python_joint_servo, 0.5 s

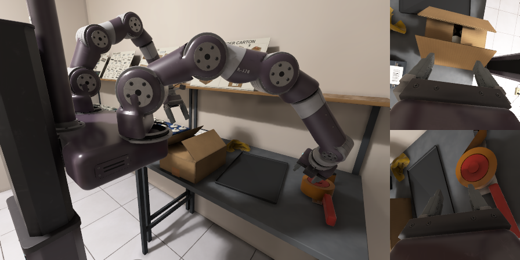R joints 48 63 26 52 -117 -46 -89, 531 -502 105, 61 28 -74, -1 -93 -36, 60. L joints -1 24 27 96 -130 -43 -130, 447 66 229, 1 -53 -85, -100 -1 0, 94. Torso joints 791. Base. Camera -200 -561 456, 74 60 -30, 64 -77 2
right.servo_j([0.844, 1.092, 0.447, 0.901, -2.047, -0.807, -1.549])
right.gripper.move(0.060)
left.servo_j([-0.010, 0.420, 0.479, 1.684, -2.264, -0.757, -2.268])
left.gripper.move(0.094)
torso.move(0.791)
base.move(0.000, 0.000, 0.000)

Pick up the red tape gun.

right.servo_j([0.998, 1.227, 0.491, 0.688, -1.975, -0.791, -2.070])
left.servo_j([-0.008, 0.412, 0.471, 1.686, -2.276, -0.767, -2.252])
